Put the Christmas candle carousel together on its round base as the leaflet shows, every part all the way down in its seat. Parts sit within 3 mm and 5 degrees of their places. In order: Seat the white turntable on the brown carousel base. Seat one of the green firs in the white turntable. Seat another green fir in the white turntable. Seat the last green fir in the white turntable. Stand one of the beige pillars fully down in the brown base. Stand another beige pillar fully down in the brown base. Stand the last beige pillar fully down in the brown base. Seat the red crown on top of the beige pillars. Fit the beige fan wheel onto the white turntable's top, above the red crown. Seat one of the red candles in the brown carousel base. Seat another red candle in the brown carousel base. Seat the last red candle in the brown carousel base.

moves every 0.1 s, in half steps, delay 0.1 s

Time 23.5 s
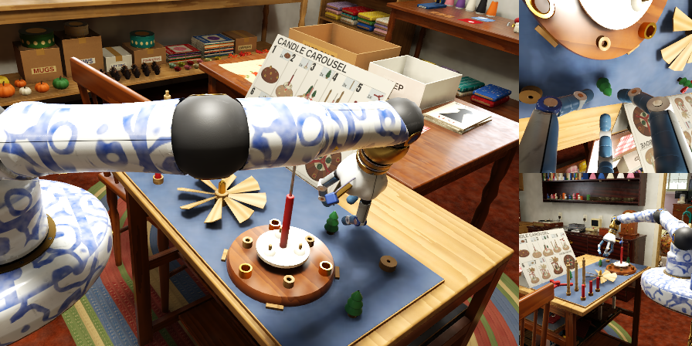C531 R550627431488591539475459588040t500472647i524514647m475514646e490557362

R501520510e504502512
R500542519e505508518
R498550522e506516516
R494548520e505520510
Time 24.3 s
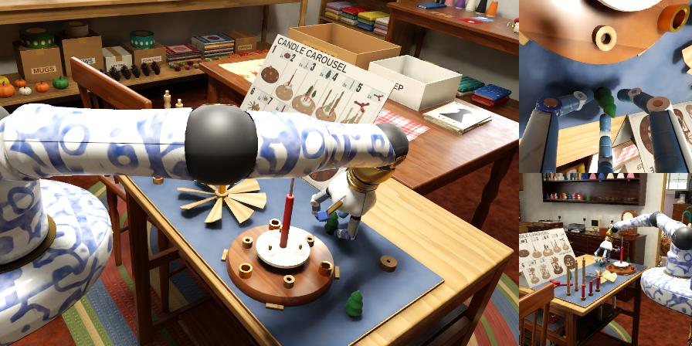C531 R549640437488591539475459588040t500472647i524514647m475514646e493562367

hold
Rt500503500i497498500m502499500
Rt500509500i493495500m507496500
Rt500512500i490494500m510495500
Rt500503500i498499500m505497500
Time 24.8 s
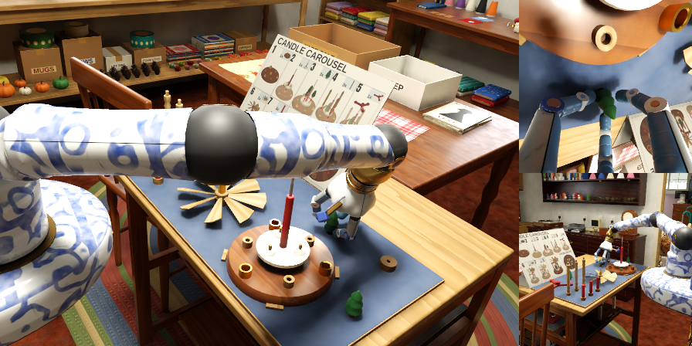C531 R549641437488591539475459588026t500480647i518511647m481511647e493562367

Rt500505498i493496497m506497498
Rt500505497i492495496m506496497
Rt500506498m507496497
Rt500506498i492495497m507496497
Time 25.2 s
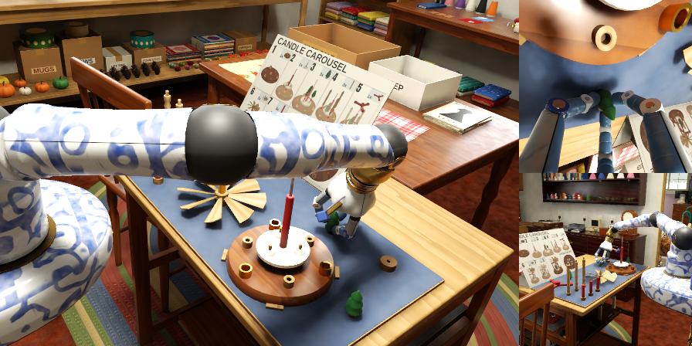C531 R549640437488591539475459588019t500483646i515509646m484509646e493562367

Ri492495496m508496496
Rt500507497i490494495m509495495
Rt500508497i489494495m510495495
R500496500t500509496i488493494m511494495
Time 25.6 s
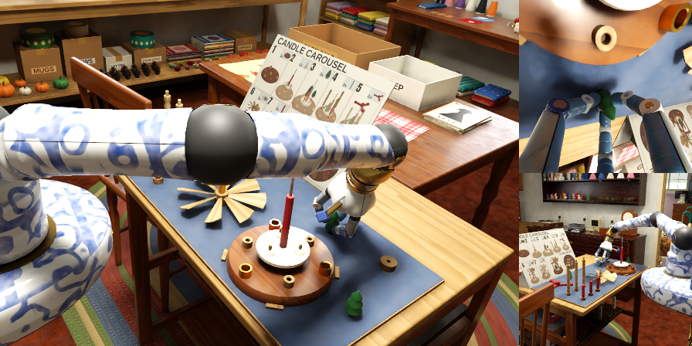C531 R549640437488591539475459588018t500483646i514509646m484509645e493562367

R500476500i488493493m512494494
R499450494500496500500t500510495i487492492m513493493
R498424477500486500500t500511495i486491492m514493493
R496408457500474500500t500512494i485491491m515492491
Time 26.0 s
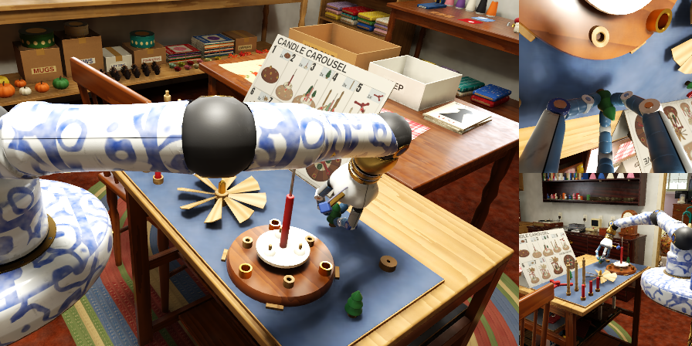C531 R549630435487591538470459586017t500484646i514508646m484508645e491557366

R489410436500462500500
R480420420501454503500
R469438411501452503500
R457458411499454502500
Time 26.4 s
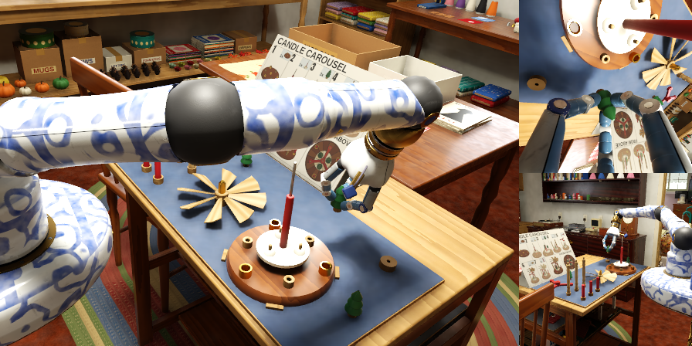C531 R544613419476591533445459573017t500484646i514508646m485508645e488552360

R446482429499460502500
R440506449499466502500
R446530473499476502500
R455544488501486503500e488502474
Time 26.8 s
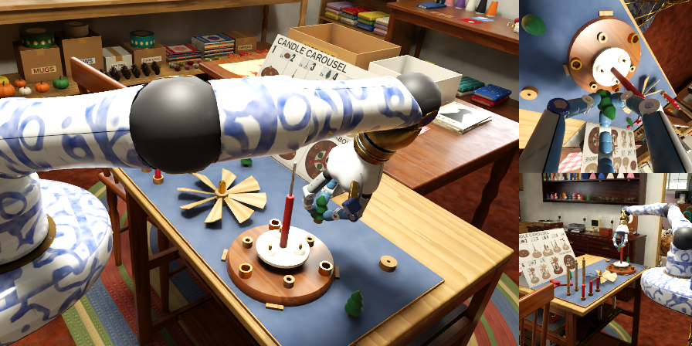C531 R532614407469591526429459558017t500484646i514508646m485508645e483549349

R474546495501492503500e497510486
R491538496
R498524499
hold
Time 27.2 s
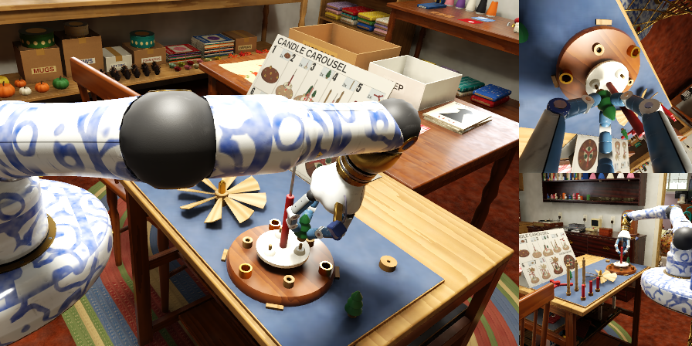C531 R529622406467591525428458555017t500484646i514508646m485508645e483551347

hold
hold
R501502503497500501500
R502506504496500500500
R502508504496500500500
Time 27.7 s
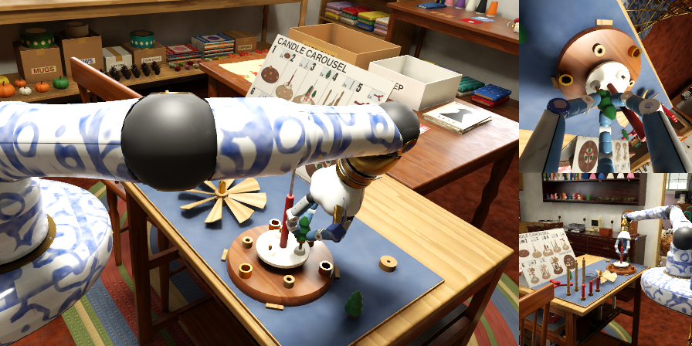C531 R529622407467591524428459555017t500484646i514508646m485508645e483551348

R501508503
R500510500
R500510500
R500508500
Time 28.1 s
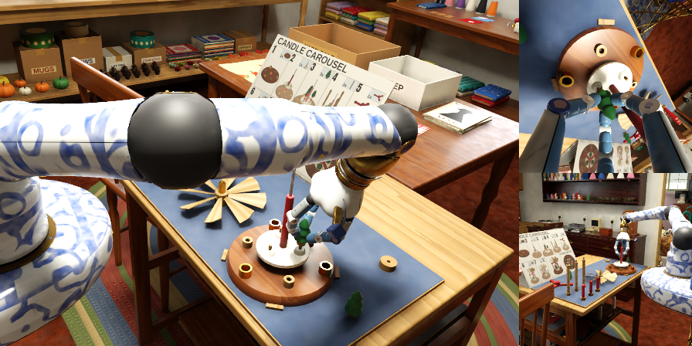C531 R529624407467592523428460556017t500484646i514508646m485508645e484552348

R500510500m515493493
R498510499
R498510499
R500508500
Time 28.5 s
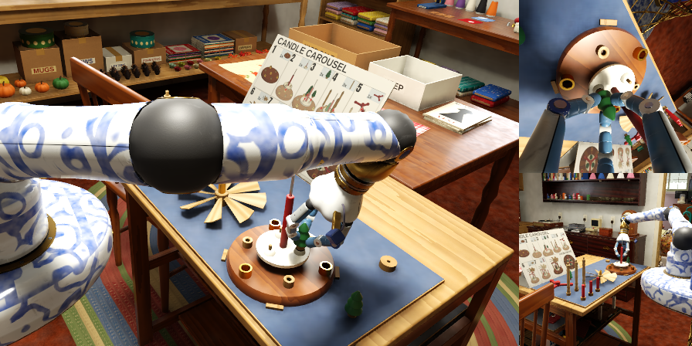C531 R529627407467591523428460556017t500484646i514508646m485508645e484553348

hold
hold
R500500500
hold
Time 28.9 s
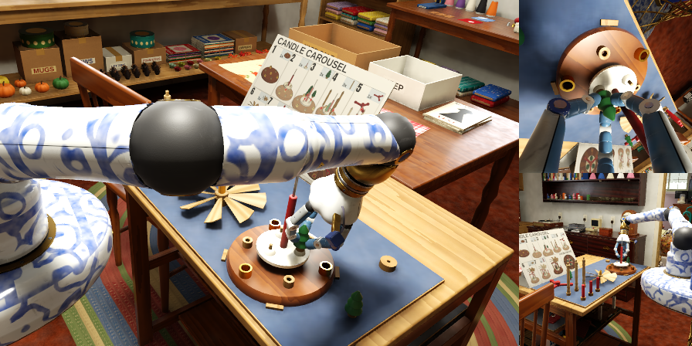C531 R529627407467591523428460556017t500484646i514508646m485509645e484553348

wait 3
Rt500506497i492495496m508496496
Rt500501500i499500500m501500500
Rt500499500i501500500m499500500
Rt500498500i501501500m499501500
Rt500498500i502501500m498501500
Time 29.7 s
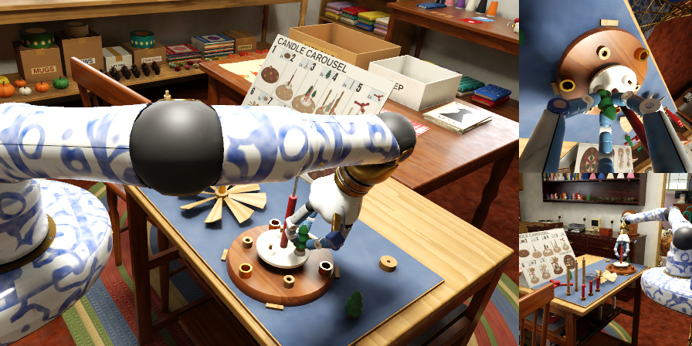C531 R529627407467591523428460556020t500482646i515509646m483509646e484553348

Rt500497500i502501500m498501500
Rt500497500i503501500m497502500
Ri502501500m499501500
hold
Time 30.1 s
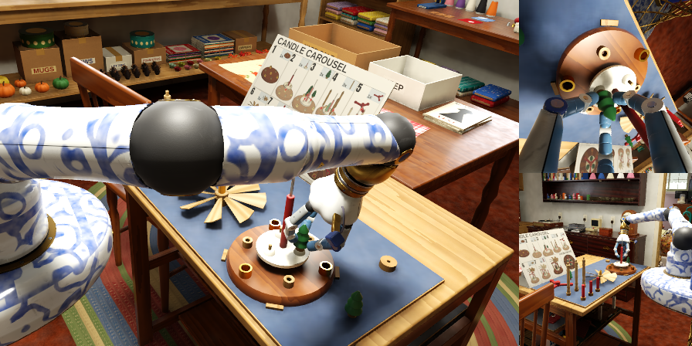C531 R529627407467592523428460556027t500479646i518511646m481511646e484553348

Rt500498500i502501500m499500500
Rm499501500
Rm499501501
Rt500499501
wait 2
R508478495t500496500i504502501m496502500
R514458490
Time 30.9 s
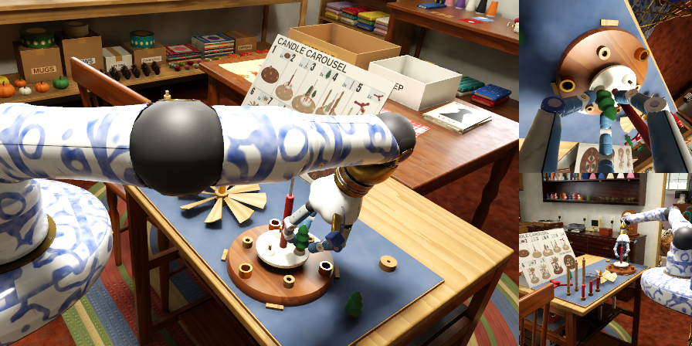C531 R529627407467591523428460556031t500476647i520512646m480512647e484553349

R519446486500502500500
R524440477500506500500i502501500
R535440456500520500500
R542448434500538500500
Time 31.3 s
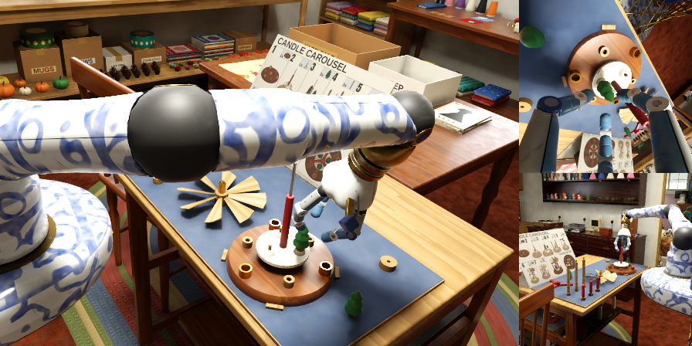C531 R534614402468592524430460559039t500472647i524514647m476514647e483549349

R547466419503548499500
R548488414503552499500
R545518419501552498500
R540540426499552497500
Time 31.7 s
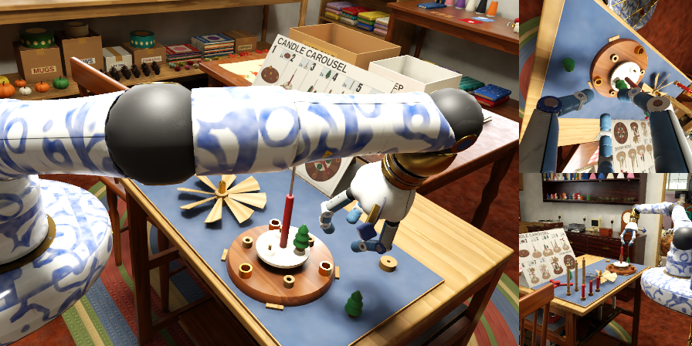C531 R545609385479591535455459580040t500472647i524514647m476514647e479550342

R530558446501544498500
R521570468501534498500
R511562490498520499500
R503544507498508499500
